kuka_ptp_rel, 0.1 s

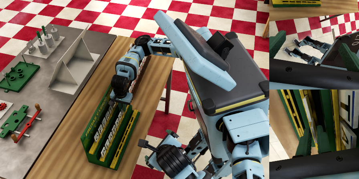R joints 78 49 -76 113 -109 90 -1, 419 -231 110, 0 -1 -100, 89 -46 1, 13. L joints 95 76 -51 129 -50 75 -169, 321 211 413, 3 -70 -71, -74 -49 46, 110. Torso joints 487. Base. Camera 448 701 1253, -7 -68 -73, -99 16 -4

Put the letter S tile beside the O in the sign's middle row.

R: PTP_REL {A1 0.48, A2 0.08, A3 0.32, A4 0.33, A5 0.58, A6 0.60, A7 0.15}
R: GRIP(18.9)
